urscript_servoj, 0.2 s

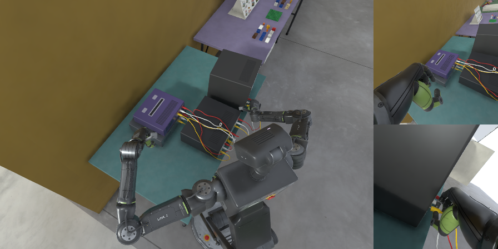R joints 61 54 -103 83 1 -58 132, 569 -425 32, 41 -10 -91, 63 -69 36, 0, tips 17 35 105, 19 56 107, 7 45 62, -10 43 56, -22 42 51. L joints 77 95 -49 118 107 -71 36, 380 335 419, -1 -42 -91, -100 1 0, 11, tips 18 -29 106, 17 -65 107, 6 -43 74, -10 -40 66, -21 -39 60. Torso joints 451. Base. Camera -138 370 1391, 47 -20 -86, -39 -92 0
servoj([1.0718, 0.9423, -1.7908, 1.4501, 0.0198, -1.0175, 2.2968]) # right
rq_move(254) # right
set_thumb([0.017, 0.035, 0.105]) # right
set_index([0.019, 0.056, 0.107]) # right
set_middle([0.007, 0.045, 0.062]) # right
set_ring([-0.010, 0.043, 0.056]) # right
set_little([-0.022, 0.042, 0.051]) # right
servoj([1.3488, 1.6503, -0.8493, 2.0652, 1.8678, -1.2402, 0.6216]) # left
rq_move(227) # left
set_thumb([0.018, -0.029, 0.106]) # left
set_index([0.017, -0.065, 0.107]) # left
set_middle([0.006, -0.043, 0.074]) # left
set_ring([-0.010, -0.040, 0.066]) # left
set_little([-0.021, -0.039, 0.060]) # left
set_torso([0.451])
set_base([0.000, 0.000, 0.0000])

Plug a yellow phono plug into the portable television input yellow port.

servoj([1.0710, 0.9192, -1.7801, 1.4387, 0.0412, -1.0445, 2.2989]) # right
rq_move(255) # right
set_thumb([0.020, 0.051, 0.097]) # right
set_index([0.022, 0.040, 0.096]) # right
set_little([-0.021, 0.041, 0.052]) # right
servoj([1.3483, 1.6493, -0.8497, 2.0635, 1.8675, -1.2402, 0.6207]) # left
set_index([0.018, -0.065, 0.107]) # left
set_middle([0.006, -0.044, 0.074]) # left
set_ring([-0.010, -0.040, 0.065]) # left
set_base([0.000, 0.000, 0.0004])
